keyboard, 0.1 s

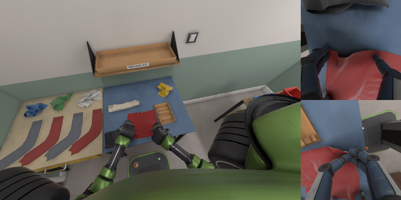R 49 863 222, 0 100 0, 6 0 -100, 0, tips 0 -6 144, 12 3 146, -12 1 145. L -159 873 243, 0 100 -1, -26 0 97, 107, tips 0 63 146, 12 -61 147, -12 -62 147. Base. Camera 1669, 0 85 53, 100 0 0

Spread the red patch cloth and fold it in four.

R> d3 f1 thumb 0 -10 6 index 0 10 5 middle 0 11 6 L> x1
